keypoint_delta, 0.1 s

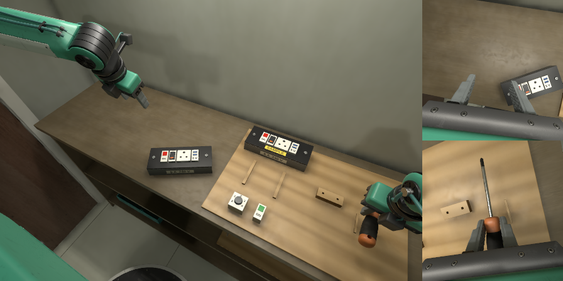R 374 552 221, 8 97 22, 80 7 -59, 26. L -243 410 525, 6 94 34, 87 11 -48, 62. Base. Camera 635, -3 76 65, 100 4 0

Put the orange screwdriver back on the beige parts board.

R505521496519502491503496511 L501500500499500500499500500 B500500500
